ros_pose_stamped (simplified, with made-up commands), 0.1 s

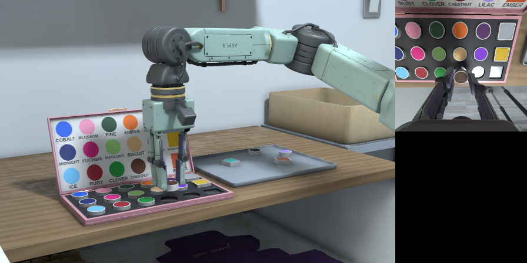R 546 348 55, 0 0 -100, -3 -100 0, 31. Base. Camera -332 812 345, 84 -50 -20, -52 -86 -1
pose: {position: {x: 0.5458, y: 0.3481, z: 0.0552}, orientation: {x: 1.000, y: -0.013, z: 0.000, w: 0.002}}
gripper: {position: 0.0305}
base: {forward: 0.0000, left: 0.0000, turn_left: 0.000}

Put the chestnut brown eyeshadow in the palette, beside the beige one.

pose: {position: {x: 0.5447, y: 0.3510, z: 0.0467}, orientation: {x: 1.000, y: -0.016, z: 0.000, w: 0.000}}
gripper: {position: 0.0275}
base: {forward: -0.0001, left: -0.0002, turn_left: 0.000}
